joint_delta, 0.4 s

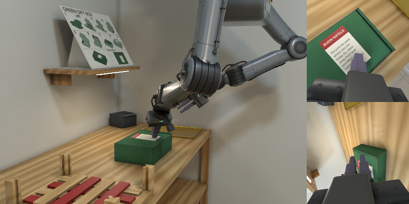R joints -48 14 -23 121 24 -20 90, 270 -171 980, 77 5 -64, -64 -2 -77, 12. L joints -1 22 -53 95 -8 -41 17, 338 -15 891, 38 -43 -82, -75 -66 0, 0. Torso joints 656. Base. Camera -170 1205 1241, 38 -91 -16, -92 -39 1

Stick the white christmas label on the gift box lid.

R500501501501499499501540 L491515510549486469510540 B500500500
